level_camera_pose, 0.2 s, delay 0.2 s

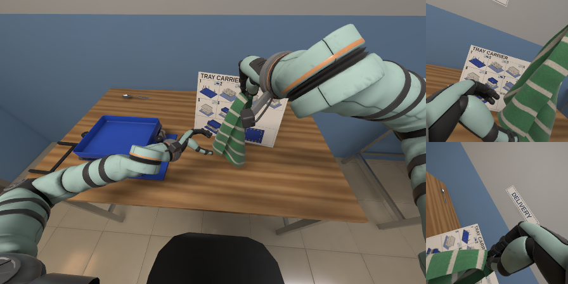R 76 190 314, 4 86 50, -37 -45 81, 0, tips 12 27 104, 17 38 104, 3 36 104. L -15 373 294, 88 47 6, 7 0 -100, 62, tips 12 -2 104, 18 -76 105, 3 -77 105. Base. Head 4 44. Camera 581, -1 78 62, 100 1 0
R519547328504586550463455581000t500500500i500500500m500500500 L496593323588547506507500400062t500500500i500500500m500500500 B500500500 E500500

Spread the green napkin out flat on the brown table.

R519547329t502520493i499489494m501496497 L502596324588547506507500400062 E499500
